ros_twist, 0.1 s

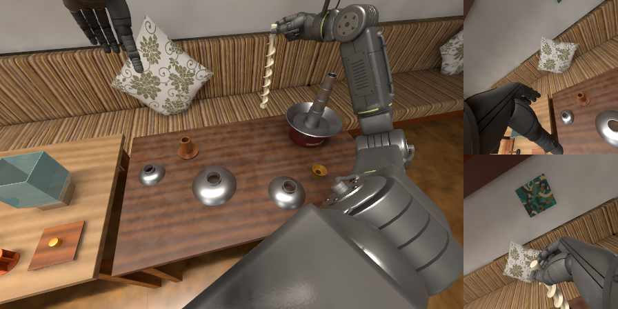R 531 -499 497, 70 63 -35, 67 -74 1, 11, tips 14 31 105, 18 55 105, 2 53 102, -8 34 55, -18 33 50. L 470 -93 544, 0 0 -100, -100 0 0, 81, tips 13 10 103, 18 -89 104, 3 -90 105, -11 -90 102, -24 -88 86. Camera 115 -48 668, 52 -37 -77, -58 -81 0

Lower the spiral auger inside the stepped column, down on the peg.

right_twist: {linear: {x: -0.077, y: -0.188, z: 0.128}, angular: {x: 0.00, y: 0.00, z: -0.67}}
right_gripper: {position: 0.000}
right_thumb: {thumb_x: 0.000, thumb_y: 0.000, thumb_z: 0.000}
right_index: {index_x: 0.000, index_y: 0.000, index_z: 0.000}
right_middle: {middle_x: 0.000, middle_y: 0.000, middle_z: 0.000}
right_ring: {ring_x: 0.000, ring_y: 0.000, ring_z: 0.000}
right_little: {little_x: 0.000, little_y: 0.000, little_z: 0.000}
left_twist: {linear: {x: 0.000, y: 0.000, z: 0.000}, angular: {x: 0.00, y: 0.00, z: 0.00}}
left_gripper: {position: 0.081}
left_thumb: {thumb_x: 0.000, thumb_y: 0.000, thumb_z: 0.000}
left_index: {index_x: 0.000, index_y: 0.000, index_z: 0.000}
left_middle: {middle_x: 0.000, middle_y: 0.000, middle_z: 0.000}
left_ring: {ring_x: 0.000, ring_y: 0.000, ring_z: 0.000}
left_little: {little_x: 0.000, little_y: 0.000, little_z: 0.000}
